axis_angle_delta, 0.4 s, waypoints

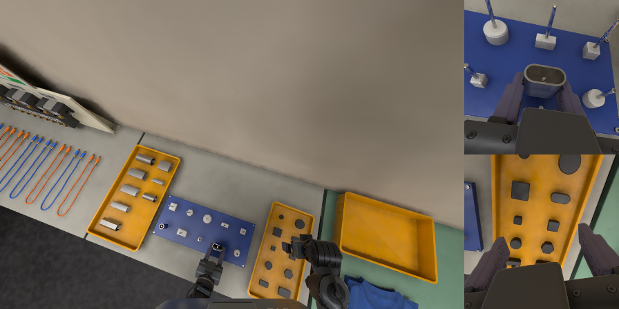R 139 -250 172, 0 0 -100, 0 -100 0, 94. L 116 65 62, 75 -25 -61, -31 -95 0, 45. Base. Head 0 69. Camera 216 0 940, 36 0 -93, 0 -100 0

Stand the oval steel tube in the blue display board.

right position: 0.0 0.0 0.0
left position: 0.0 0.0 -0.9; rotation: -0.74 -0.62 0.25 0.2; gripper: 3.6
base: 0.0 0.0 0.0
